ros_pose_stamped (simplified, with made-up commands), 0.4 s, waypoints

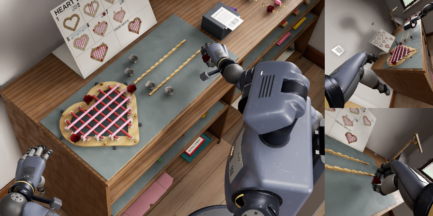R 220 -606 61, 21 -43 -88, 40 -78 48, 26, tips 15 25 125, 24 66 125, 6 64 126, -10 40 66, -22 39 60. L 660 70 247, -2 -40 -91, -5 91 -40, 96, tips 15 12 123, 21 -106 124, 4 -106 125, -13 -107 122, -28 -104 102. Camera 296 711 1621, 3 -56 -83, -99 -14 5
right_pose: {position: {x: 0.2200, y: -0.6057, z: 0.0606}, orientation: {x: 0.942, y: 0.224, z: 0.056, w: 0.243}}
right_gripper: {position: 0.0255}
right_thumb: {thumb_x: 0.0152, thumb_y: 0.0247, thumb_z: 0.1246}
right_index: {index_x: 0.0241, index_y: 0.0659, index_z: 0.1254}
right_middle: {middle_x: 0.0063, middle_y: 0.0645, middle_z: 0.1258}
right_ring: {ring_x: -0.0102, ring_y: 0.0403, ring_z: 0.0661}
right_little: {little_x: -0.0216, little_y: 0.0393, little_z: 0.0598}
left_pose: {position: {x: 0.6602, y: 0.0699, z: 0.2475}, orientation: {x: 0.021, y: -0.978, z: 0.206, w: 0.017}}
left_gripper: {position: 0.0960}
left_thumb: {thumb_x: 0.0151, thumb_y: 0.0120, thumb_z: 0.1231}
left_index: {index_x: 0.0211, index_y: -0.1057, index_z: 0.1242}
left_middle: {middle_x: 0.0040, middle_y: -0.1062, middle_z: 0.1253}
left_ring: {ring_x: -0.0125, ring_y: -0.1069, ring_z: 0.1215}
left_little: {little_x: -0.0281, little_y: -0.1044, little_z: 0.1022}

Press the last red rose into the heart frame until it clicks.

right_pose: {position: {x: 0.2610, y: -0.5294, z: 0.0768}, orientation: {x: 0.934, y: 0.247, z: 0.064, w: 0.249}}
right_gripper: {position: 0.0084}
right_thumb: {thumb_x: 0.0162, thumb_y: 0.0392, thumb_z: 0.1216}
right_index: {index_x: 0.0234, index_y: 0.0615, index_z: 0.1241}
right_middle: {middle_x: 0.0063, middle_y: 0.0599, middle_z: 0.1233}
right_ring: {ring_x: -0.0102, ring_y: 0.0403, ring_z: 0.0631}
right_little: {little_x: -0.0206, little_y: 0.0393, little_z: 0.0568}
left_pose: {position: {x: 0.6605, y: 0.0703, z: 0.2472}, orientation: {x: 0.021, y: -0.978, z: 0.207, w: 0.017}}
